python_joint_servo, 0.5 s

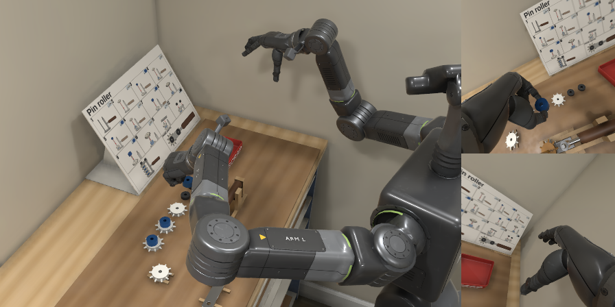R joints 68 13 -17 100 14 -102 19, 598 -182 330, 38 -1 -92, 92 0 38, 96, tips 15 -12 123, 21 106 124, 4 106 125, -13 107 122, -28 104 102. L joints 115 50 -110 106 71 -62 83, 545 204 188, 6 -24 -97, -96 -27 1, 15, tips 15 -25 124, 15 -65 126, 7 -45 62, -10 -43 56, -22 -42 51. Torso joints 313. Base. Camera -148 914 1100, 47 -61 -64, -78 -62 1
right.servo_j([1.186, 0.222, -0.295, 1.740, 0.249, -1.785, 0.324])
right.gripper.move(0.096)
right.move_thumb(0.015, -0.012, 0.123)
right.move_index(0.021, 0.106, 0.124)
right.move_middle(0.004, 0.106, 0.125)
right.move_ring(-0.013, 0.107, 0.122)
right.move_little(-0.028, 0.104, 0.102)
left.servo_j([2.010, 0.876, -1.914, 1.843, 1.241, -1.075, 1.443])
left.gripper.move(0.015)
left.move_thumb(0.015, -0.025, 0.124)
left.move_index(0.015, -0.065, 0.126)
left.move_middle(0.007, -0.045, 0.062)
left.move_ring(-0.010, -0.043, 0.056)
left.move_little(-0.022, -0.042, 0.051)
torso.move(0.313)
base.move(0.000, 0.000, 0.000)

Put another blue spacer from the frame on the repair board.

right.servo_j([1.188, 0.222, -0.295, 1.744, 0.250, -1.789, 0.325])
left.servo_j([1.828, 0.695, -1.931, 1.567, 1.160, -0.924, 1.438])
left.gripper.move(0.000)
left.move_thumb(0.017, -0.049, 0.117)
left.move_index(0.019, -0.042, 0.118)
left.move_middle(0.007, -0.045, 0.063)
left.move_little(-0.021, -0.042, 0.051)
